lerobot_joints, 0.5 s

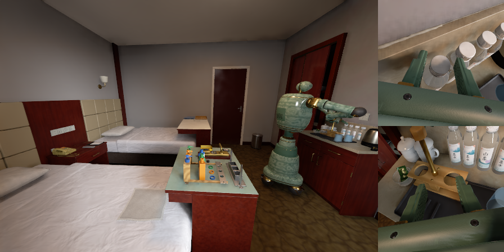R joints 74 60 -105 140 10 -61 -80, 427 -128 1015, 76 46 -47, 52 -86 0, 46. L joints 99 2 -137 60 13 -3 -68, 680 -39 984, 60 -55 -57, -67 -74 0, 43. Torso joints 378. Base. Camera -1314 -1737 1342, -4 97 -23, 100 4 -1
{"right_j1.pos": 74.4, "right_j2.pos": 59.9, "right_j3.pos": -104.6, "right_j4.pos": 139.8, "right_j5.pos": 10.3, "right_j6.pos": -61.3, "right_j7.pos": -79.5, "right_grip.pos": 42, "left_j1.pos": 99.3, "left_j2.pos": 1.8, "left_j3.pos": -136.6, "left_j4.pos": 59.5, "left_j5.pos": 13.1, "left_j6.pos": -2.9, "left_j7.pos": -67.6, "left_grip.pos": 39, "t1.pos": 378.5, "forward.pos": 0.0, "left.pos": 0.0, "turn_left.pos": 0.0}

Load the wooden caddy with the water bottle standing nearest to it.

{"right_j1.pos": 74.5, "right_j2.pos": 60.0, "right_j3.pos": -104.6, "right_j4.pos": 139.7, "right_j5.pos": 10.2, "right_j6.pos": -61.0, "right_j7.pos": -79.6, "right_grip.pos": 42, "left_j1.pos": 95.7, "left_j2.pos": -0.4, "left_j3.pos": -136.3, "left_j4.pos": 53.7, "left_j5.pos": 11.9, "left_j6.pos": -1.1, "left_j7.pos": -68.3, "left_grip.pos": 39, "t1.pos": 378.4, "forward.pos": 0.0, "left.pos": 0.0, "turn_left.pos": 0.0}
